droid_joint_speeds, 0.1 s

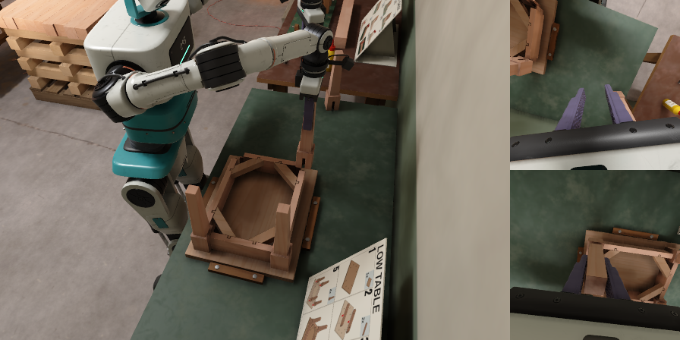R joints 118 12 -118 77 -58 78 62, 511 -62 1043, 0 -1 -100, -13 -99 1, 32. L joints 111 41 -97 90 -74 97 -112, 488 218 1093, 0 0 -100, -33 94 0, 41. Torso joints 397. Base. Camera 495 -935 1765, -11 67 -73, 99 14 -3

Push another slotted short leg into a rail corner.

[-0.06, 0.02, -0.03, 0.06, -0.05, -0.09, 0.03, 0.99, 0.00, -0.01, 0.00, 0.00, 0.00, 0.00, 0.01, 0.68, 0.000, 0.000, 0.000, 0.00]
